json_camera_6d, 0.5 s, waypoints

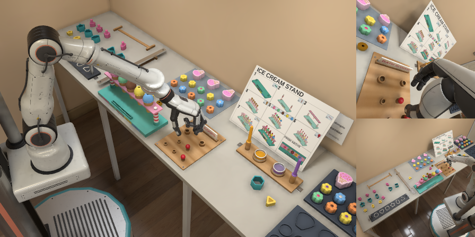R 40 52 1492, 5 87 49, 98 -13 14, 52, tips 21 29 177, 34 103 178, 9 103 178, -14 57 94, -30 55 84. Base. Camera 1204, 0 -71 -70
{"arm": {"position": [0.040, 0.052, 1.492], "rotation": [-0.184, -0.473, 0.862, 0.982, -0.134, 0.136], "gripper": 0.052, "thumb": [0.021, 0.029, 0.177], "index": [0.034, 0.103, 0.178], "middle": [0.009, 0.103, 0.178], "ring": [-0.014, 0.057, 0.094], "little": [-0.030, 0.055, 0.084]}, "base": [0.000, 0.000, 0.000]}

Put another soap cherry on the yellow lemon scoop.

{"arm": {"position": [0.041, 0.065, 1.504], "rotation": [-0.178, -0.475, 0.862, 0.982, -0.137, 0.128], "gripper": 0.052, "thumb": [0.022, 0.029, 0.177], "index": [0.034, 0.103, 0.178], "middle": [0.009, 0.103, 0.178], "ring": [-0.014, 0.058, 0.094], "little": [-0.031, 0.056, 0.084]}, "base": [0.000, 0.000, 0.000]}
